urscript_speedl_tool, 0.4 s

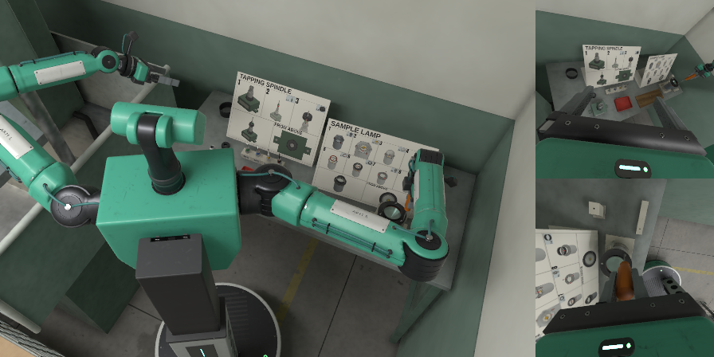R 469 1197 776, 1 100 -1, -11 -1 -99, 25. L -334 936 1098, 76 58 31, 53 -27 -80, 110. Base. Camera 2283, -1 81 59, 100 1 0

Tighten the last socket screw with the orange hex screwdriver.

speedl(in_tool([0.001, -0.001, 0.000, 0.00, -0.02, -2.06]), a=5) # right
rq_move(255) # right
speedl(in_tool([0.000, 0.000, 0.000, 0.00, 0.00, 0.00]), a=5) # left
rq_move(0) # left
set_base([0.000, 0.000, 0.000])
